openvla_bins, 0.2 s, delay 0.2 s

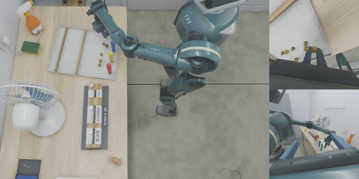R 137 -645 1229, -43 87 -23, -87 -47 -15, 110. L -163 -317 1453, 12 49 87, 74 -62 25, 17. Base. Camera 2235, 3 -32 -95

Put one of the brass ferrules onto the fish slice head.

128 128 128 128 128 128 255 123 145 95 121 133 151 0 128 128 128
